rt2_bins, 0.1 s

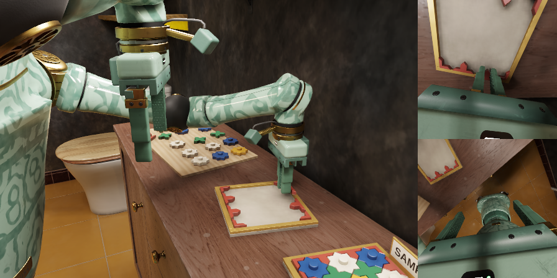R 412 3 1000, 0 0 -100, 0 -100 0, 110. L 650 231 791, 0 0 -100, -19 98 0, 13. Base. Camera 515 -450 1169, -5 93 -36, 100 4 -3

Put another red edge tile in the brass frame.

0 128 128 128 128 128 128 0 127 128 126 128 128 128 254 128 128 128
